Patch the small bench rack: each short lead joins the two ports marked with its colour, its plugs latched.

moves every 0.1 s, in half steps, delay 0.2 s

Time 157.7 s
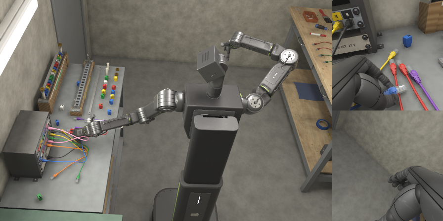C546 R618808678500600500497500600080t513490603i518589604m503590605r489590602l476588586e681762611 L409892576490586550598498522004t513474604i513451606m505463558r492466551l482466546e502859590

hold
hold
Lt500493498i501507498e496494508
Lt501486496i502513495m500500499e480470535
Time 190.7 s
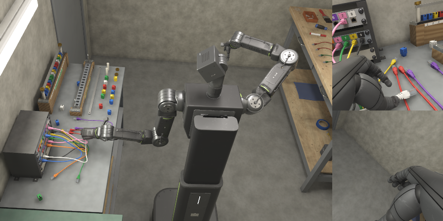C546 R617807678500600500497500600080t513490603i518589604m503590605r489590602l476588586e681762611 L421884572478583551598518513010t512477604i513444605m505463563r492467556l482467550e523872563

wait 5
L495510510498500502500
L491520521498498506500e504496532
L490530531498498506500e503492552
L490532533498498506500e501490564
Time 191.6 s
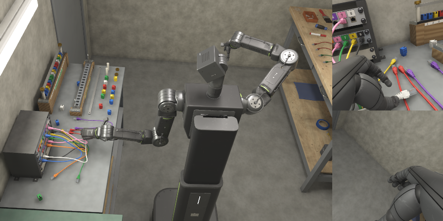C546 R617807678500600500497500600080t513490603i518589604m503590605r489590602l476588586e681762611 L420885572478583551598518513010t512477604i513444605m505463563r492467556l482467550e523872563

L491530526e499490556
L493526518e498490544
L497516510500500502500e497494528
hold
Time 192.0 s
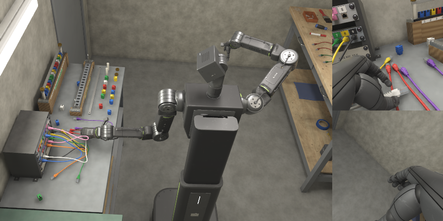C546 R617808678500600500497500600080t513490603i518589604m503590605r489590602l476588586e681762611 L419890577475583550597521513010t512477604i513444605m505463563r492467556l482467550e524871571

hold
Lt501498500i500502500
Lt500495500i500504500
Li500505500
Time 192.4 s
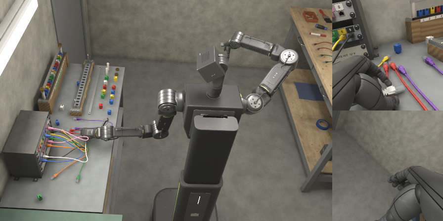C546 R617807678500600500497500600080t513490603i518589604m503590605r489590602l476588586e681762611 L418891578474583550597522513010t512477604i513445605m505463563r492467556l482467550e523870575

Lt500496500i500505500
Lt500496500
Lt501497499i501504499m500500499r500500499
L500500498500500498500t501496498i501504498m500500497r500500498l500500498
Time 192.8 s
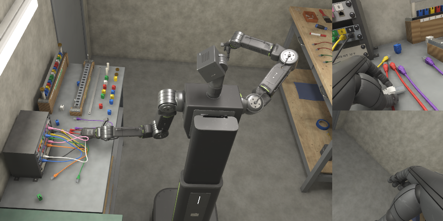C546 R617807678500600500497500600080t513490603i518589604m503590605r489590602l476588586e681762611 L418891578474583550597522513005t512473605i513448606m505463563r492467556l482467550e523870575

L496500500503498488500t500494498i501507498r500500497
L492500504505496474500t500494499m500500497l500500498
L488498507506494464500m500500497r500500498l500499498
L488498507508494458500r500499498
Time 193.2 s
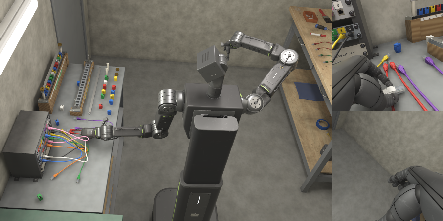C546 R617807678500600500497500600080t513490603i518589604m503590605r489590602l476588586e681762611 L418892578477583551597519514003t513472604i513449605m505463560r492467553l482467548e523870575

L488498505508494456500
L490498507508494456500
L490498505506494460500
L482490503506494468500e454504428
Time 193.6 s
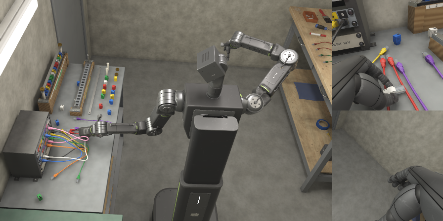C546 R617808678500600500497500600080t513490603i518589604m503590605r489590602l476588586e681762611 L417892580494584554598496517003t513472605i513449606m506463558r492466551l482466547e514868578

L488496505505496474500e473518337
L500504502500500494500e505524322
L510510499497502516500e533518370
L514510499496506534500
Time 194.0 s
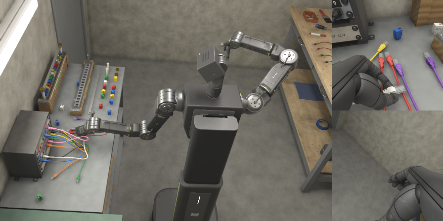C546 R617808678500600500497500600080t513490603i518589604m503590605r489590602l476588586e681762611 L414891581507583556596479520003t513472605i513449606m506463557r492466551l482466547e506868570

L510506501496506540500
L508502502496506532500
hold
L502500498
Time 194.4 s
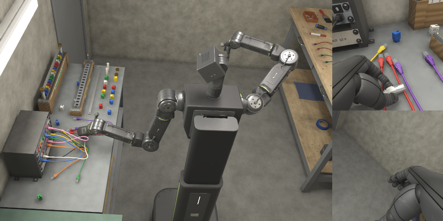C546 R617807678500600500497500600080t513490603i518589604m503590605r489590602l476588586e681762611 L415892581495585553598494518003t513472605i513449606m506463557r492466551l482466547e512870553

hold
hold
hold
Lt500493498i501507498
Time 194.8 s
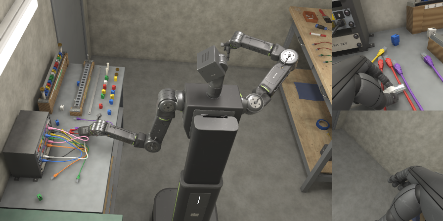C546 R617807678500600500497500600080t513490603i518589604m503590605r489590602l476588586e681762611 L416892581491585553599500517003t513472605i513449606m506463557r492466551l482466547e515871552

L500498498500498500500t500486495i502514495l500500499
L500486496t502478491i504521491m500500498r500499498
L498472496502494500500t502478491i504522490l500499498
L494458492502488500500i504522490m500500498r500500498
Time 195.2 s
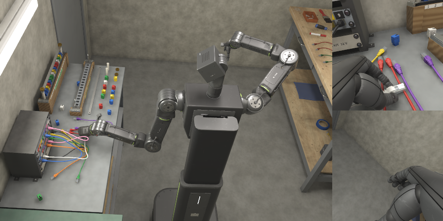C546 R617808678500600500497500600080t513490603i518589604m503590605r489590602l476588586e681762611 L416892581491585553599500517002t513471604i513450605m506463557r492466551l482466546e515871552

L487448489502482500500m500500498r500499498l501499498
L483438483502472502500m500500498l500499498
L477428479504464502500m500500498r500499498
L475422475504458502500
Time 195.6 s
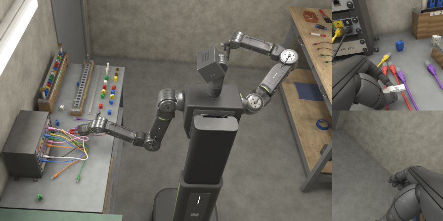C546 R617807678500600500497500600080t513490603i518589604m503590605r489590602l476588586e681762611 L414886580488584553597500524001t512470604i514450606m506463555r492465549l482465544e514871554

L471420474504456502500
L471424474504454502500
L471428474504454502500
L471436474504454502500
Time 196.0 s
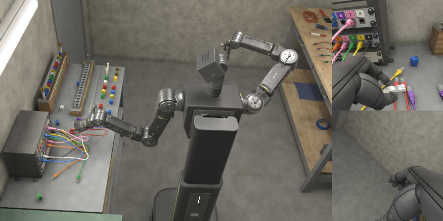C546 R617807678500600500497500600080t513490603i518589604m503590605r489590602l476588586e681762611 L410874577475583550590500544001t512470604i514450606m506463553r492464547l481464543e511870560

L471440474504454502500
L471448474502454502500e461474560
L473454473502456502500e464470572
L473460475502456502500e466462582
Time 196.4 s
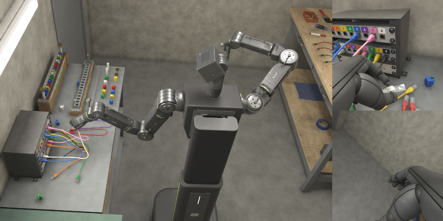C546 R617807678500600500497500600080t513490603i518589604m503590605r489590602l476588586e681762611 L404864572463582544576499565001t512470604i514450606m506463553r492464547l481464543e504867569

L473464475504456502500t504479491m500499499e468456586
L473470477502458502500e468452584
L473474477502458502500e468448580
L473480477502458500500e470444574
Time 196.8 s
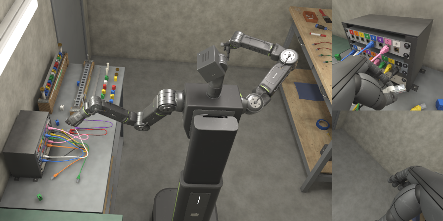C546 R617807678500600500497500600080t513490603i518589604m503590605r489590602l476588586e681762611 L399858568452580536558498582001t512470604i514450606m506462553r492464547l481464543e499862580

L473482477504458502500e470440568
L471486478504456502500e469438562
L471492478502456502500e467440554
L471496476502456502500e464448536
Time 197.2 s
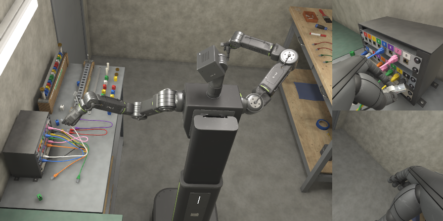C546 R617807678500600500497500600080t513490603i518589604m503590605r489590602l476588586e681762611 L394855565445580525537497593002t513470604i514450606m506462552r492464547l481464543e494853592

L471498476502456502500
L471500478502458502500
L475498479502462502500
L479498483502470502500t505479492
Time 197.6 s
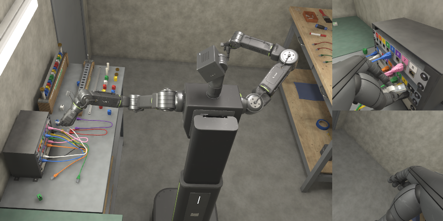C546 R617808678500600500497500600080t513490603i518589604m503590605r489590602l476588586e681762611 L390854561440579514517496598002t513470604i514450606m506462552r492464547l481464543e488845599

L485498487502476502500
hold
hold
hold
